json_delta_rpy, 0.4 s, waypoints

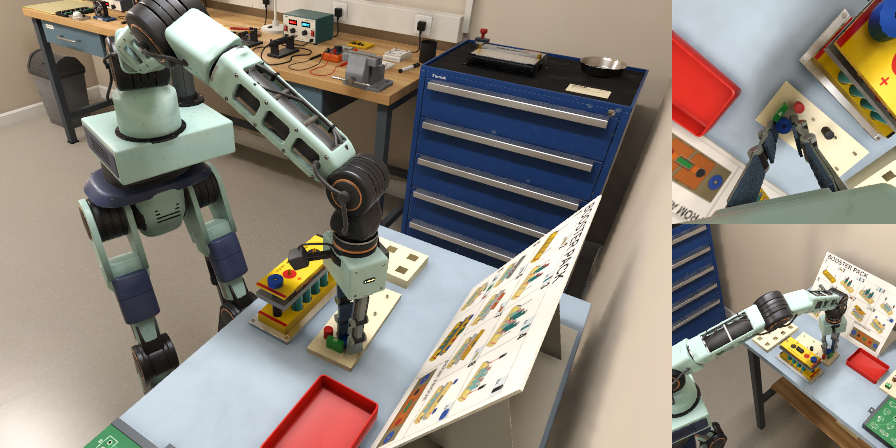R 660 40 884, 0 0 -100, -97 25 0, 24. Base. Camera 1076 -355 1488, -63 54 -56, 64 77 3

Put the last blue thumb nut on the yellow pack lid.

{"arm": {"position": {"x": -28.0, "y": 13.3, "z": 49.5}, "rotation": {"roll": -0.2, "pitch": 0.1, "yaw": 19.1}, "grip": 0.12}}
